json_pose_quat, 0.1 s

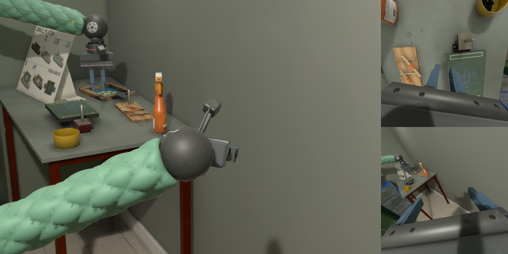R 817 -335 243, 34 90 -27, 91 -39 -13, 110. L 646 623 131, -1 -14 -99, -100 7 0, 24. Base. Camera 583 -1394 639, 18 93 -31, 98 -19 -1
{"right": {"position": [0.817, -0.335, 0.243], "rotation": [0.375, -0.686, -0.408, -0.472], "gripper": 0.110}, "left": {"position": [0.646, 0.623, 0.131], "rotation": [0.052, 0.681, -0.729, 0.048], "gripper": 0.024}, "base": [0.000, 0.000, 0.000]}

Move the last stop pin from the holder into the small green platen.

{"right": {"rotation": [0.375, -0.685, -0.408, -0.473]}, "left": {"position": [0.662, 0.642, 0.129], "rotation": [0.053, 0.808, -0.581, 0.076]}}
